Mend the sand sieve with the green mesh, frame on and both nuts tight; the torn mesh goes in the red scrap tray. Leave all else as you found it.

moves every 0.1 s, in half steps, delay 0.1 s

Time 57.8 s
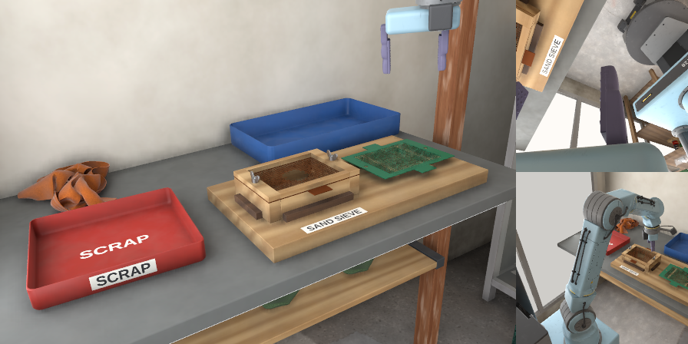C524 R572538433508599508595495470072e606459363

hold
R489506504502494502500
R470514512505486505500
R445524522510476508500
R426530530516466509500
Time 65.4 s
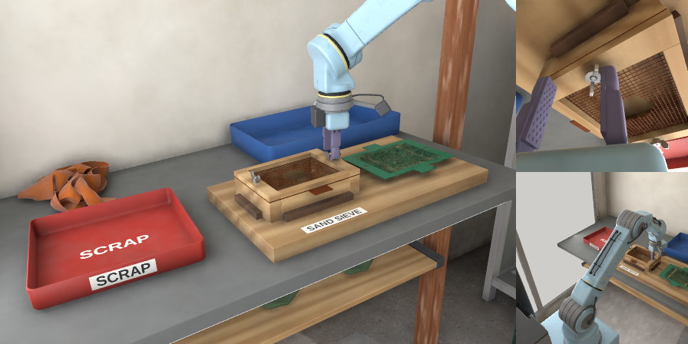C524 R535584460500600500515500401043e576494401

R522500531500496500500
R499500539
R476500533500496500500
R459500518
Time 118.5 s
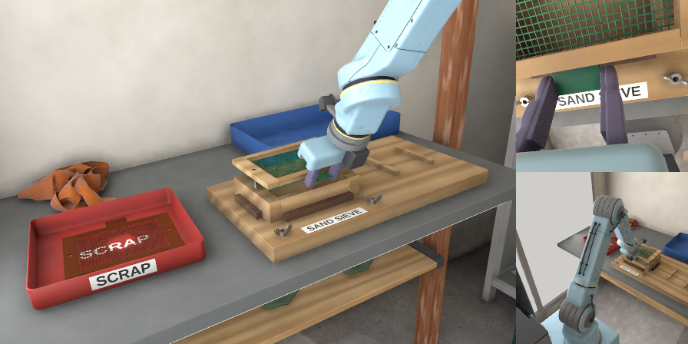C524 R528584435477588541587500549039e575475378

R500506500
R500508502
R500512502
R498514500
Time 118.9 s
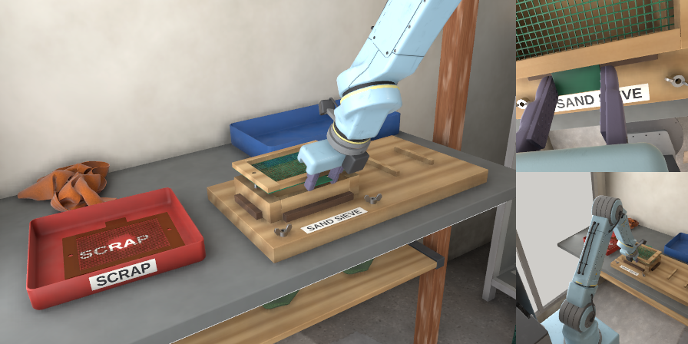C524 R528586435477588541587500549039e573475377

R498516500
R500512500
R500506502
R500502502
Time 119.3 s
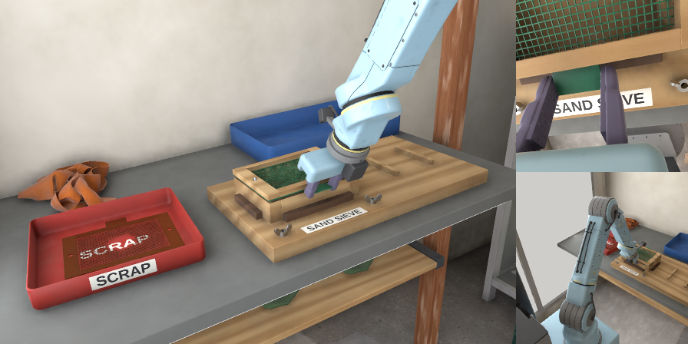C524 R528589435477588541587500549039e567477375

hold
hold
hold
hold
hold
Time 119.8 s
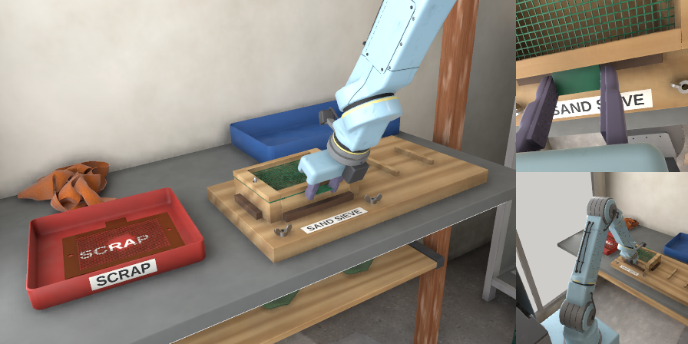C524 R528590435477588541587500549039e566478374

hold
R498496502
hold
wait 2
R498498500500500500510
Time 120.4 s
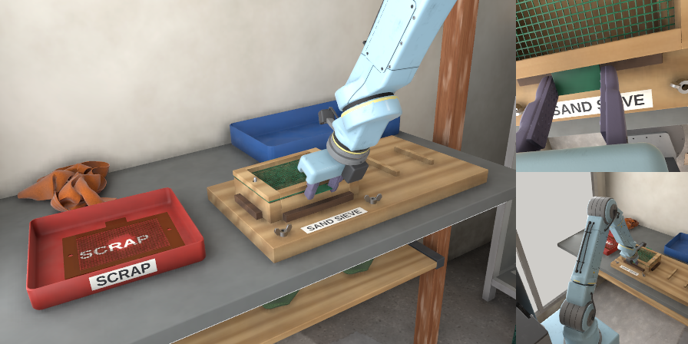C524 R528590435477588541587500549039e566478375

hold
hold
hold
hold
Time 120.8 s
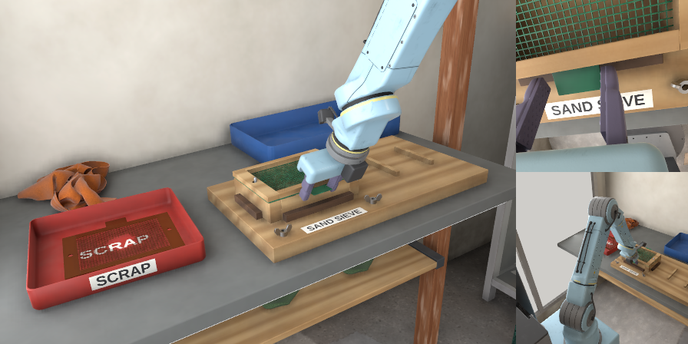C524 R528590435477588541587500549049e567478376

R502498502
R506492501
R511476492
R513462481498504500478
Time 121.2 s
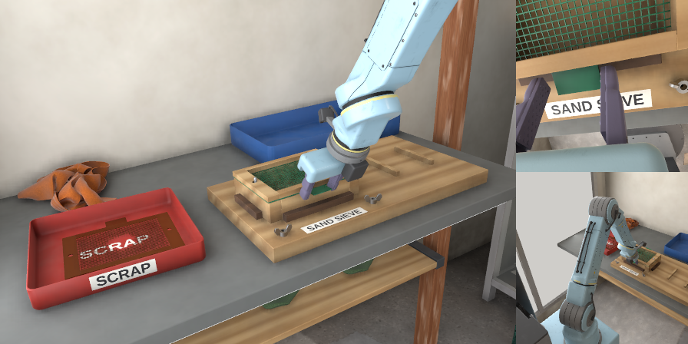C524 R529589436477588542587500549049e568477376

R519464484491520506500
R527478491480540512500
R530494499468562514500
R533500504462580515500
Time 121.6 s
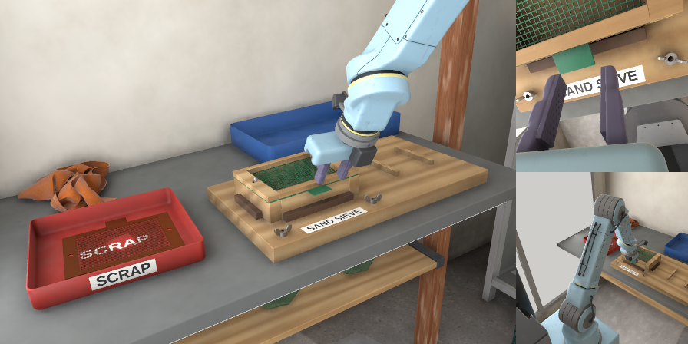C524 R533582433479590538594507534027e581472378

R536506506462588515500
R535506504464590513500
R536506506465592506500
R536506508468592502500
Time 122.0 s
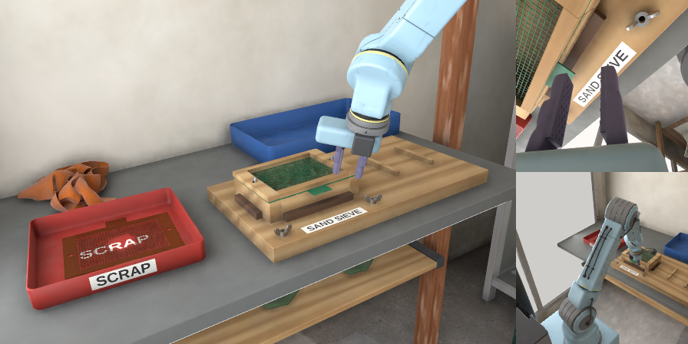C524 R540583434488597522593519467027e590474386

R534508506471590497500
R534510506475582494500
R523518504483560495500
R515524503491536496500
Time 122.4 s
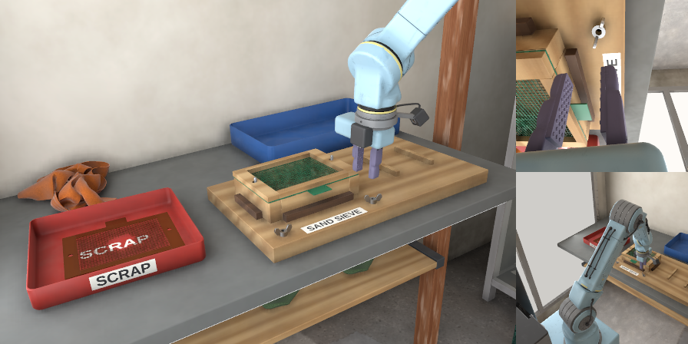C524 R548584435498600504551505414027e590477390

R506516501497516496500
hold
R500500500
hold
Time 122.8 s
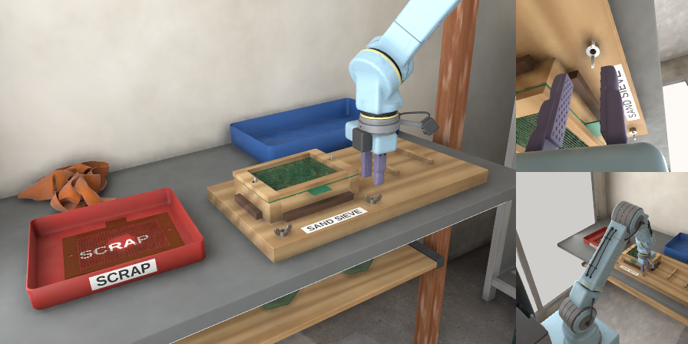C524 R550588435500600500535500406027e588479391

hold
hold
R502502500
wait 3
R500522500
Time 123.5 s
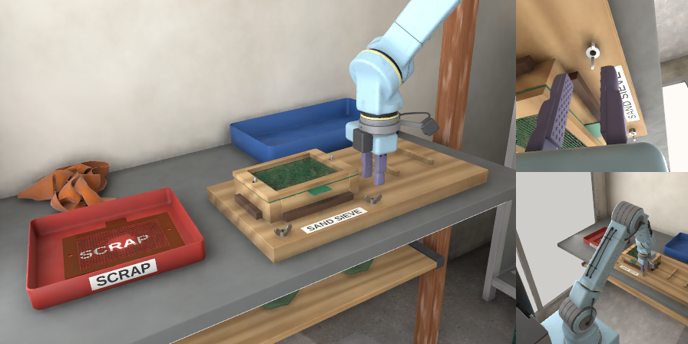C524 R550588435500600500536500407027e588479392

R498544500
R498550502
R498542502500498502495
R498524502
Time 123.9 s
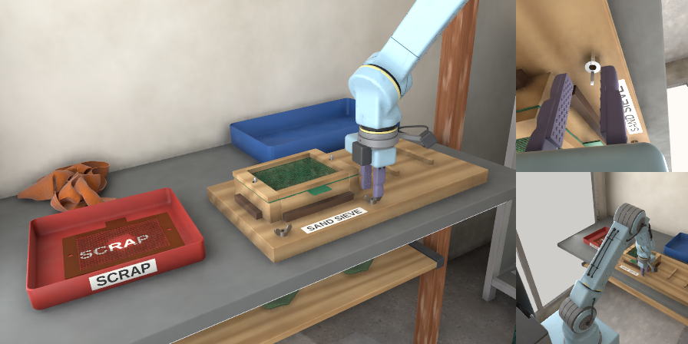C524 R550595436500600500536500407027e586483395

R498508502500500500500
R498500502
hold
hold
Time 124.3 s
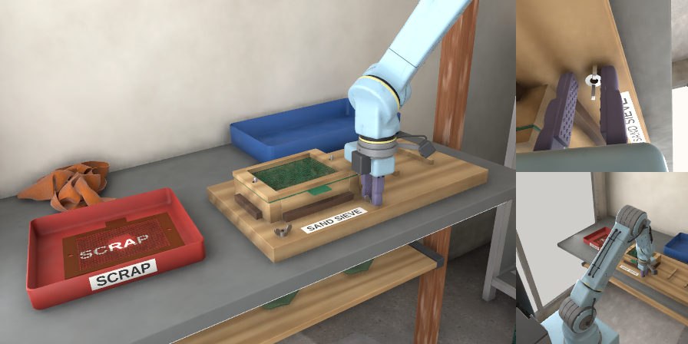C524 R550598436500600500536500407022e585485397

R500500502500500500478
hold
hold
hold
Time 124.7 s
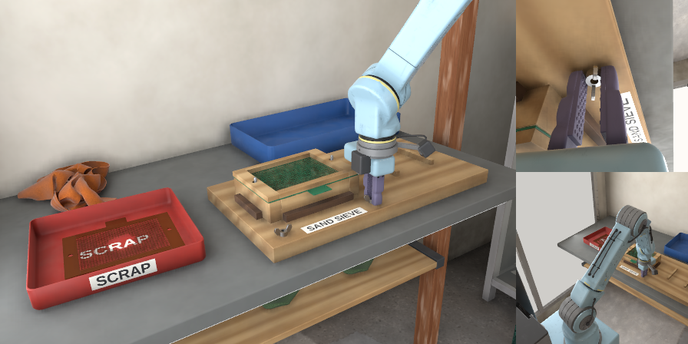C524 R550598436500600500536500407014e585485397

hold
hold
hold
hold
R500478500
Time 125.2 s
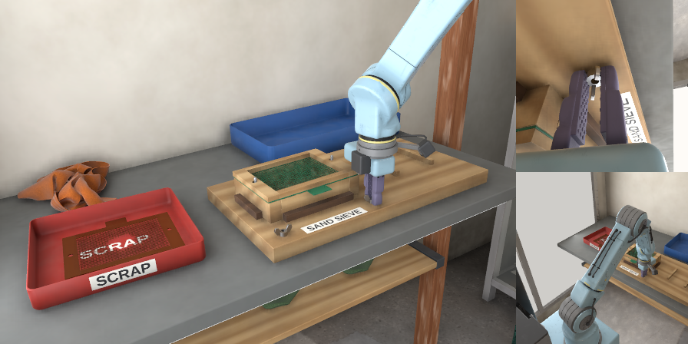C524 R550598436500600500536500407012e585485397

R500454500
R500432498
R498424502
R492434514
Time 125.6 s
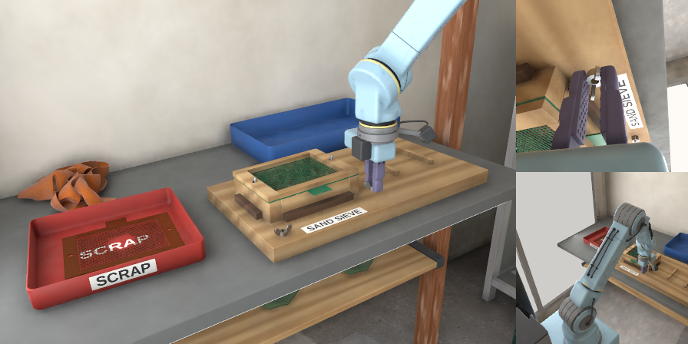C524 R550590436500600500536500407012e588480393

R481454528
R466478549
R454492569
R451504576
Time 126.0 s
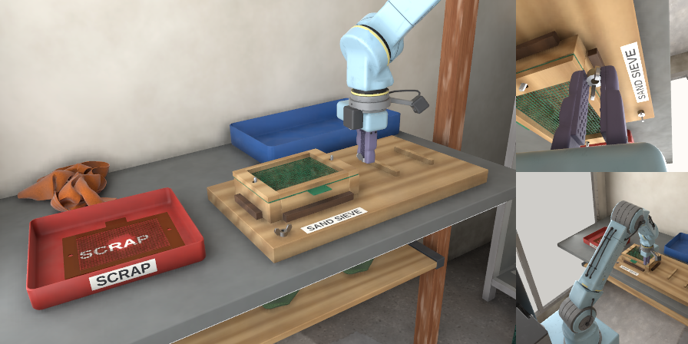C524 R547579441500600500536500407012e588480392

R452506574
R464504557
R475502539
R489500518
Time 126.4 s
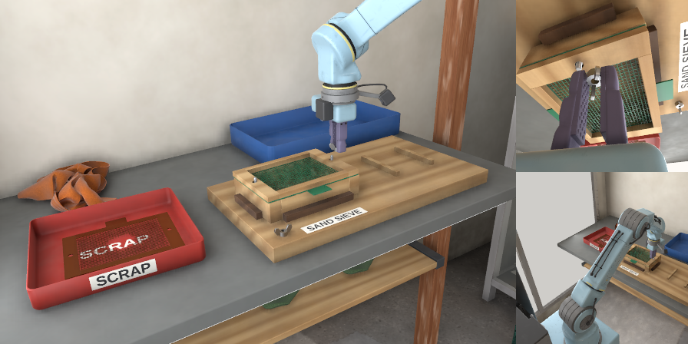C524 R537579456500600500536500407012e581491401

R497500505
hold
hold
R500510500
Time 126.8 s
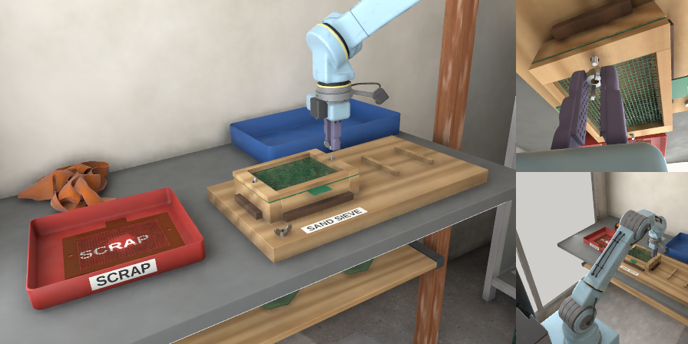C524 R535579460500600500536500407012e580493402

R498518502
R498518502
R500512500
R500508500
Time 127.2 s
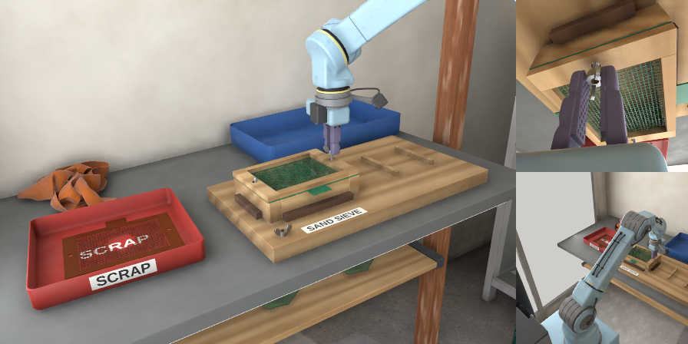C524 R535582460500600500536500407012e580495403

R500508500
R500506500
R500504500
hold
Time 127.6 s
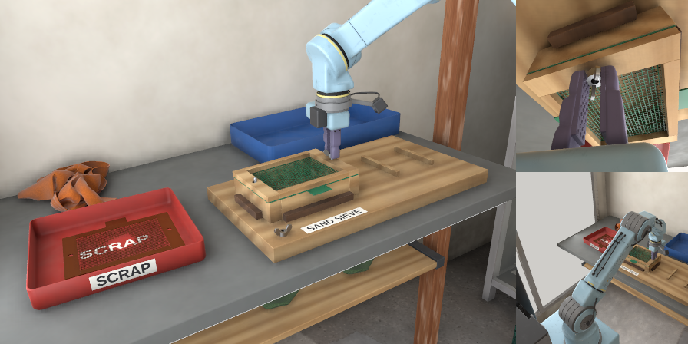C524 R535584460500600500536500407012e580495404

R500502500
hold
hold
R500500500500500500512
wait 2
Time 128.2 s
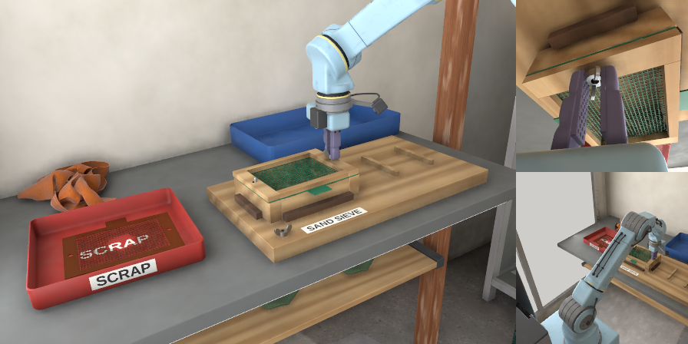C524 R535584460500600500536500407013e580495404

R500500500
R500500498500500500519
R501498496
R501494496
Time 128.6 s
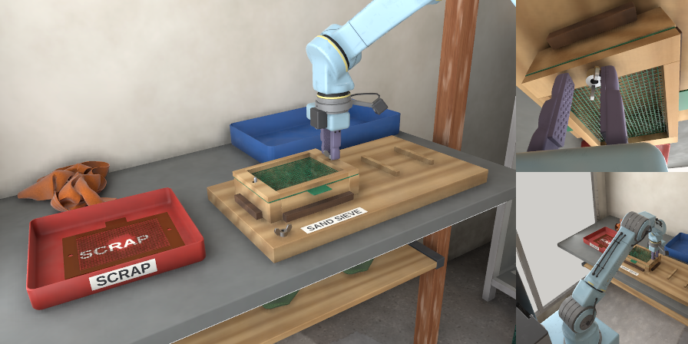C524 R535584460500600500536500407026e580495404

R502488498
R489488498
R471494497500498500500
R464500504
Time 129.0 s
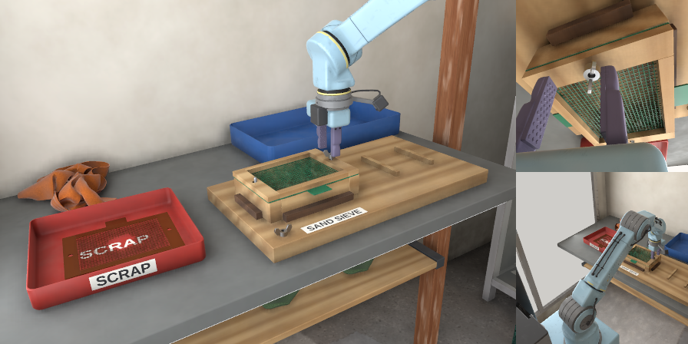C524 R534582460500600500536500407043e580494403

R472500523500498500500
R493500538500498500500
R513502540500496500500
R532502531
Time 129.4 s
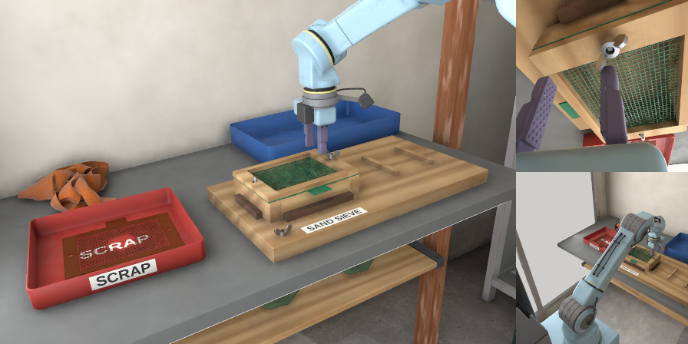C524 R529582462500600500537500407043e576499405

R543500514500498502500
R543500492500498500500
R531500472500498500500
R509500462500498500500
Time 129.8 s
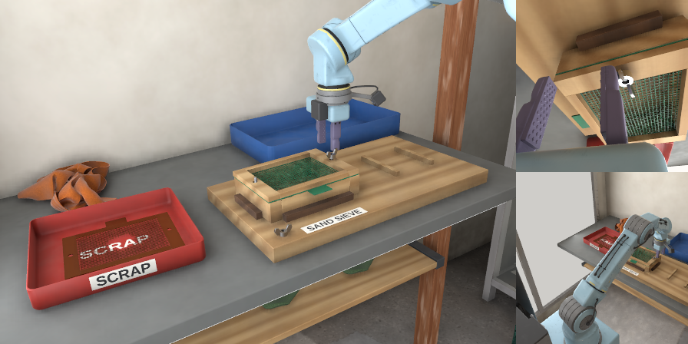C524 R537582467500600500539500408043e581498406

R487500462500496500500
R468500469
R454500484
R456500504500498500500
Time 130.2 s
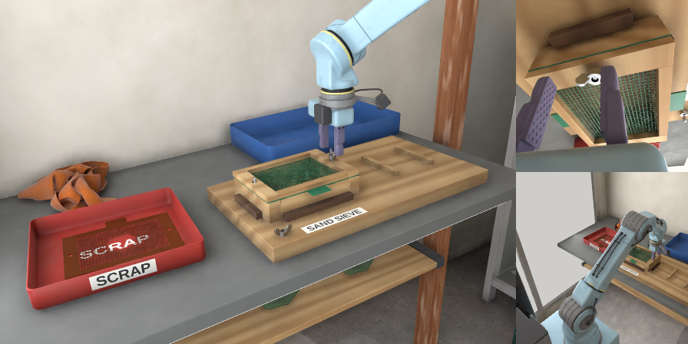C524 R535583459500600500541500409043e581494403

R468502524500496500500
R489500539
R511500541500498500500
R532500533500498500500
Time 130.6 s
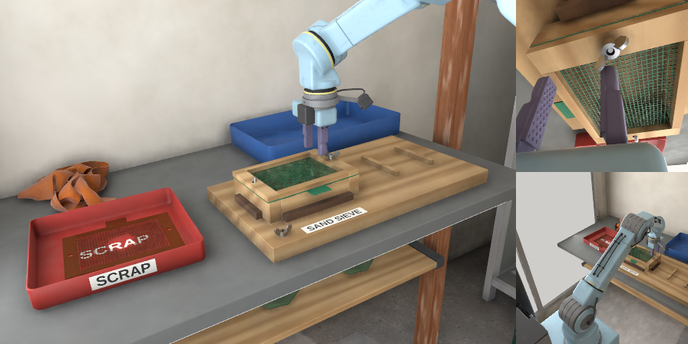C524 R529583463500600500543500410043e576499405

R546500518500498500500
R544500496500498500500
R532500474500496500500
R511500461
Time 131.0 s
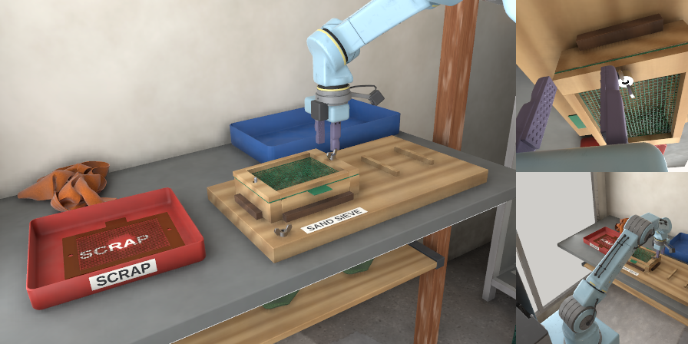C524 R537583467500600500544500410043e581499407

R489500459500498500500
R468502467500498500500
R456500482500496500500
R456500502
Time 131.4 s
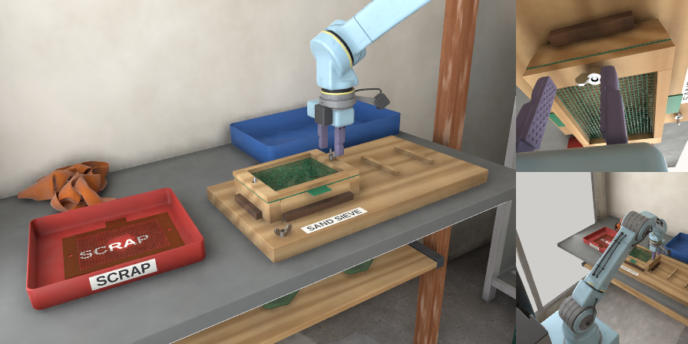C524 R535583459500600500546500411043e581494403

R468502524500498500500
R488502537500498500500
R510500541500498500500
R529500535500498500500
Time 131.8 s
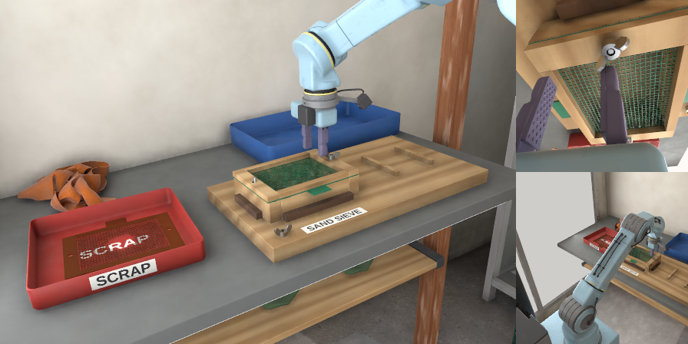C524 R529583463500600500548500412043e576499405

R542500521500498500500
R544500498500496500500
R532500476
R514500463500498500500
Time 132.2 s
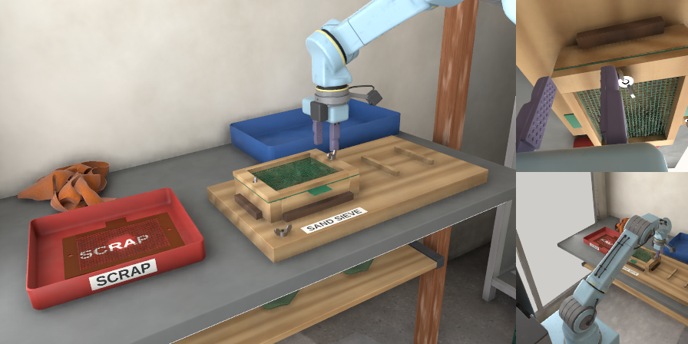C524 R536583467500600500550500413043e581499407

R492500459500498500500
R471500465
R458500479500498500500
R455502500500496500500
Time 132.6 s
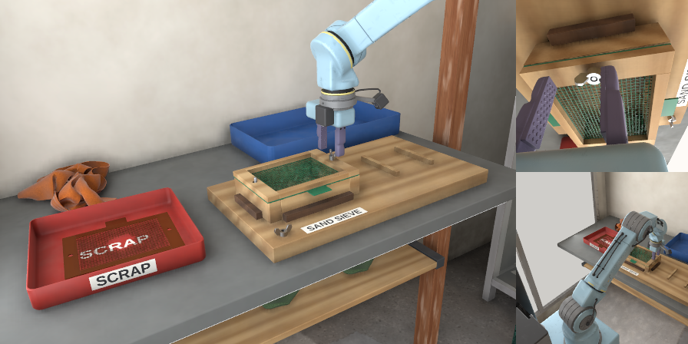C524 R536583459500600500551500414043e581494403

R465502523
R484500535500498500500
R506500542500498500500
R527500536500498500500
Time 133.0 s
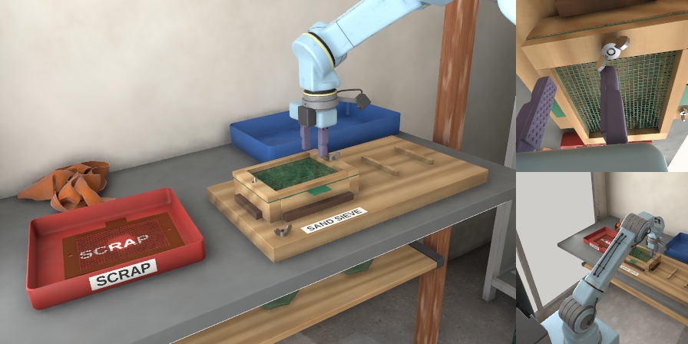C524 R528583463500600500553500415043e577499405

R542500521500498500500
R545500500500496500500
R535500479
R514500467500498500500
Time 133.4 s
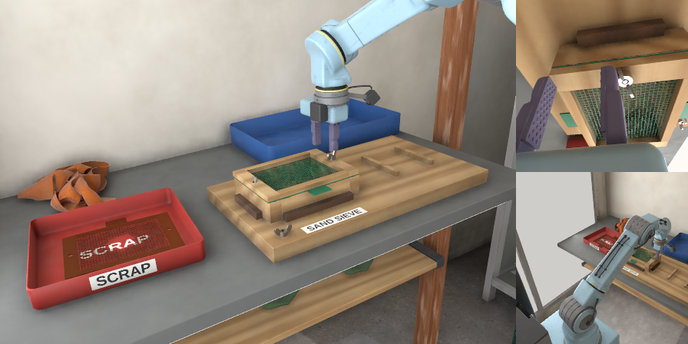C524 R536583467500600500555500416043e581499407

R491500461500498500500
R482504471500498500483
R487510486
R493512497498500500480
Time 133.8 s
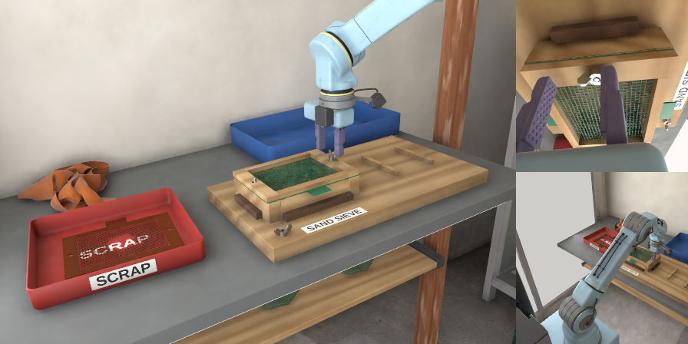C524 R536583460500600500556500417042e582495404

R496508503
R499504504
hold
R498502502
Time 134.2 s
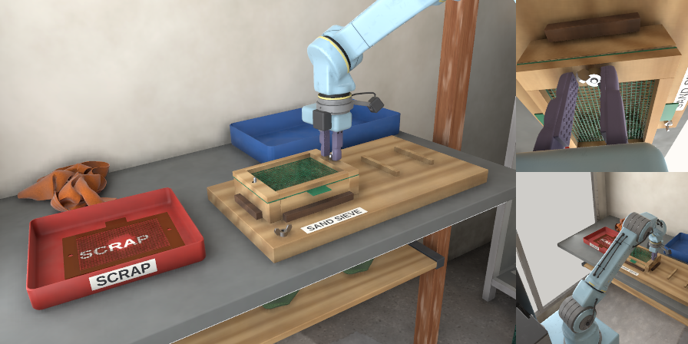C524 R535585460500600500556500417022e581496405

R498500502502500500478
hold
hold
hold
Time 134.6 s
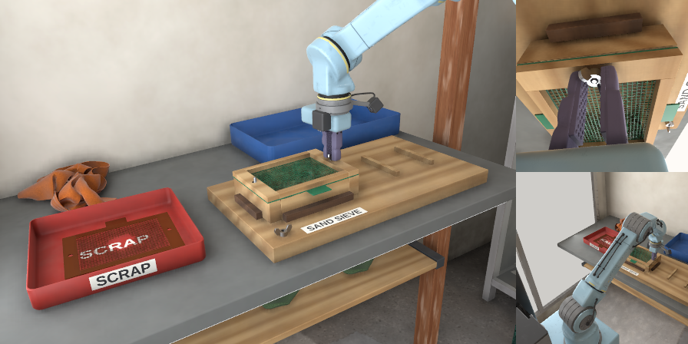C524 R535585460500600500556500417013e581496405

hold
hold
hold
hold
R498500500500518500500
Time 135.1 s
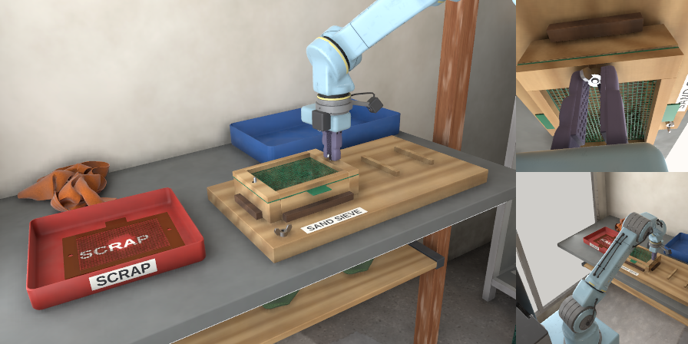C524 R535585461500600500556500417012e581496405

R498500500500538500500
R496500499500558500500
R496500499500572500500
R494500501500578500500
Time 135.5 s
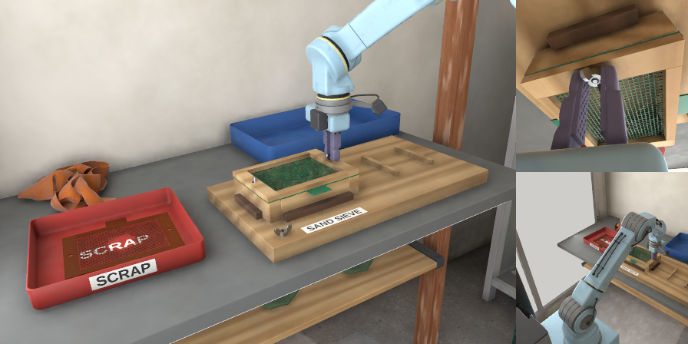C524 R535585460500600500533500406012e579496404

R494500501500576500500
R494500503500570500500
R494500503500562500500
R496500503500548500500
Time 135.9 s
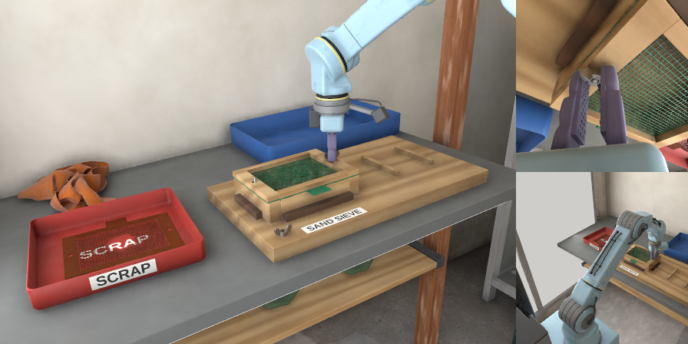C524 R534585460500600500477500403012e575495401

R496500503500540500500
R496500503500538500500
R496500503500534500500
R496500503500526500500
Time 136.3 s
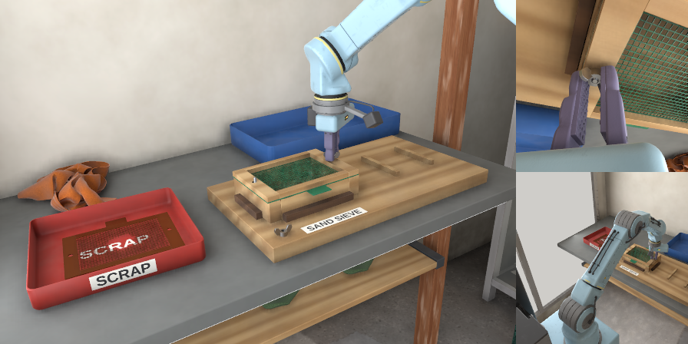C524 R533585460500600500447499415012e572495400

R498500502500518500500
R498500502502514500500
R498500502502512500500
R498500502500512500500
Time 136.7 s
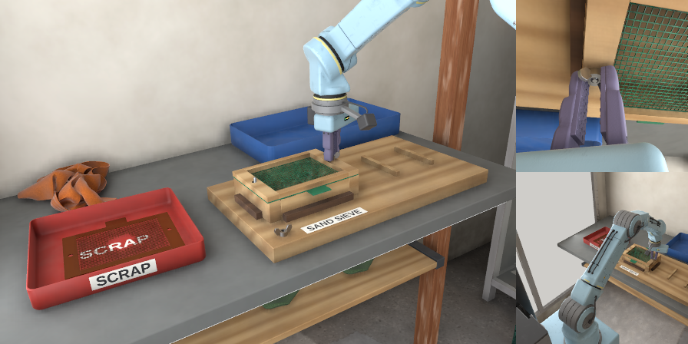C524 R533585460500600500435500424012e571495399

R498500502500512500500
R498500502500514500500
R498500502500514500500
R498500502500512500500
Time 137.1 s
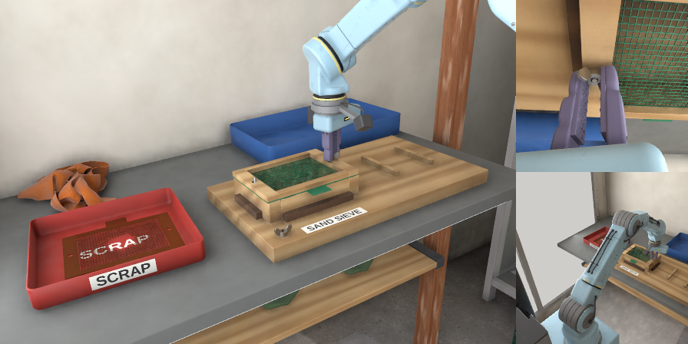C524 R533585461500600500428500430012e570496399

R498500502500512500500
R498500502500514500500
R500500502500514500500
R500500502500514500500
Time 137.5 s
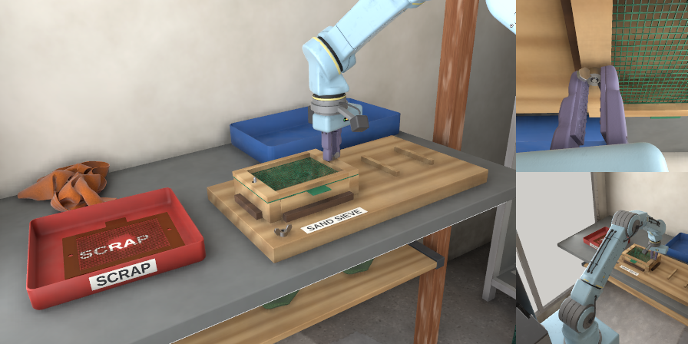C524 R533585461500600500423500436012e569496398

R500500502500514500500
R498500502500514500500
R500500500500498500500
hold
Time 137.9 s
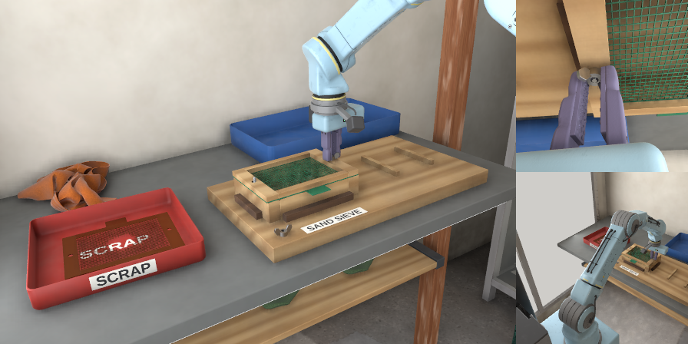C524 R533585461500600500418500443013e568496398

hold
hold
hold
R500500500500500500515
hold
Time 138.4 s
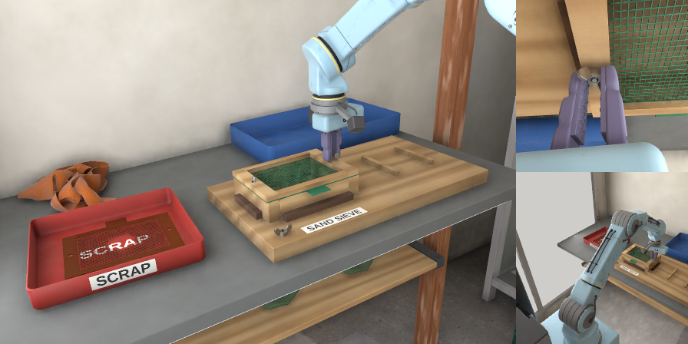C524 R533585461500600500419500441012e569496398

hold
hold
hold
R498498498
R495490497
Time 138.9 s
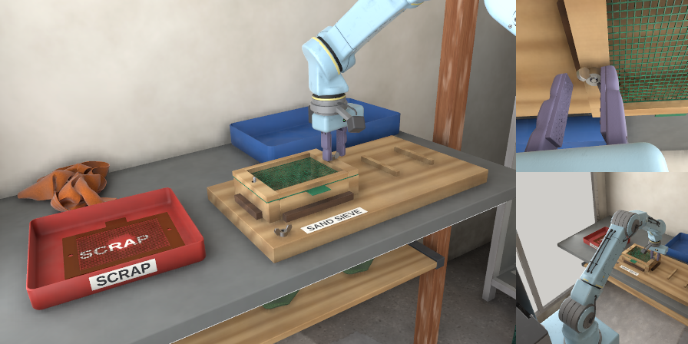C524 R532585461500600500419500441028e569496398

R495468497
R497450494500494500500
R490450479500478500500
R480462457500458500500
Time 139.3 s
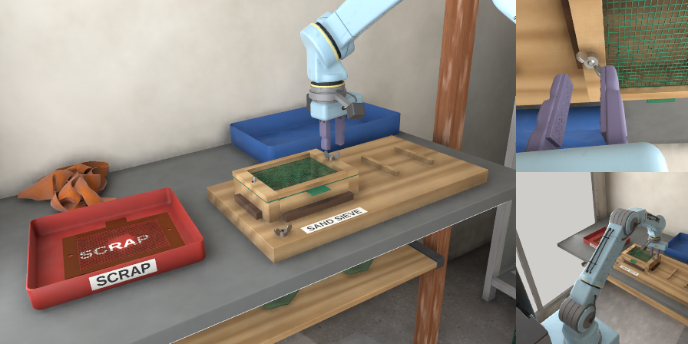C524 R532578459500600500421500438028e569493396

R467480431500432500500
R458494414500412500500
R455502407498404500500
R454502405498402500500
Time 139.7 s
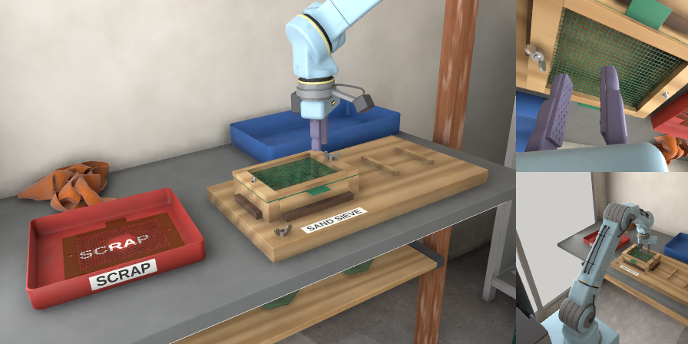C524 R525574446500600500457500410028e571486390

R454502405500400500500
R452506403500400502500
R455510407498404502500
R460518416498414500500
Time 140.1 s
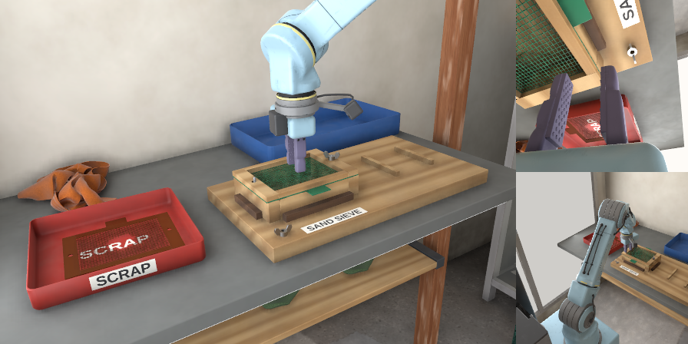C524 R513575423500600500538500408028e570481384

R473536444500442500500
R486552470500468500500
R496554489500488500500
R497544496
